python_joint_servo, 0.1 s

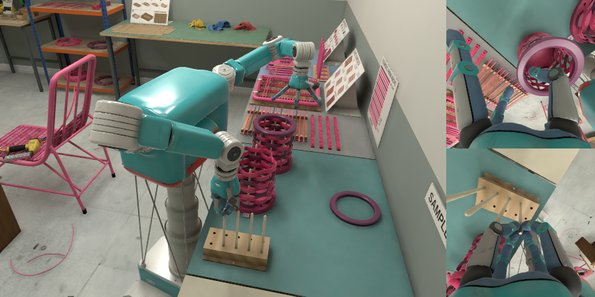R joints 130 75 -125 130 -68 61 68, 347 -264 193, 0 0 -100, -100 10 0, 9, tips 0 -11 123, 12 0 124, 0 11 124, -11 0 124. L joints 76 90 -47 122 -68 102 -20, 352 348 281, 1 -1 -100, 28 -96 1, 39, tips 0 26 123, 95 0 110, 0 -26 123, -95 0 109. Torso joints 416. Base. Camera 680 -919 880, -39 74 -54, 88 47 2
right.servo_j([2.272, 1.305, -2.184, 2.277, -1.184, 1.066, 1.190])
right.gripper.move(0.009)
right.move_thumb(0.000, -0.011, 0.123)
right.move_index(0.012, 0.000, 0.124)
right.move_middle(0.000, 0.011, 0.124)
right.move_ring(-0.011, 0.000, 0.124)
left.servo_j([1.334, 1.571, -0.828, 2.125, -1.182, 1.776, -0.346])
left.gripper.move(0.039)
left.move_thumb(0.000, 0.026, 0.123)
left.move_index(0.095, 0.000, 0.110)
left.move_middle(0.000, -0.026, 0.123)
left.move_ring(-0.095, 0.000, 0.109)
torso.move(0.416)
base.move(0.000, 0.000, 0.000)

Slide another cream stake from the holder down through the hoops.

right.servo_j([2.272, 1.305, -2.184, 2.276, -1.186, 1.065, 1.191])
right.gripper.move(0.000)
right.move_thumb(0.000, -0.006, 0.123)
right.move_index(0.006, 0.000, 0.124)
right.move_middle(0.000, 0.005, 0.124)
right.move_ring(-0.005, 0.000, 0.124)
left.gripper.move(0.040)
left.move_thumb(0.000, 0.027, 0.124)
left.move_index(0.097, 0.000, 0.108)
left.move_ring(-0.097, 0.000, 0.107)
